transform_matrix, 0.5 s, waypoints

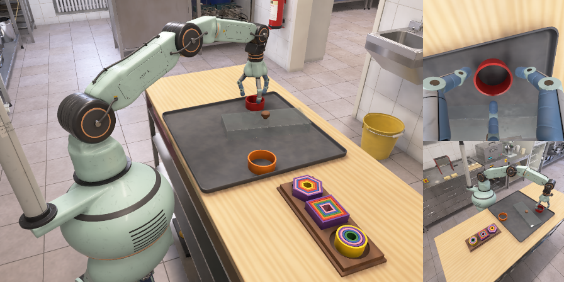R -60 -700 59, -4 -2 -100, -92 -38 4, 87, tips 0 -52 146, 44 26 147, -45 26 147. Base. Camera -838 340 705, 58 -59 -56, -72 -70 -1
matrix: 0.384 -0.922 -0.042 -0.060 -0.923 -0.384 -0.015 -0.700 -0.002 0.045 -0.999 0.059; gripper: 0.087; thumb: 0.000 -0.052 0.146; index: 0.044 0.026 0.147; middle: -0.045 0.026 0.147
base: 0.000 0.000 0.000

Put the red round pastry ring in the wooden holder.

matrix: 0.384 -0.922 -0.042 -0.062 -0.923 -0.384 -0.015 -0.700 -0.002 0.044 -0.999 0.037; gripper: 0.075; thumb: 0.000 -0.044 0.146; index: 0.039 0.022 0.147; middle: -0.039 0.023 0.147
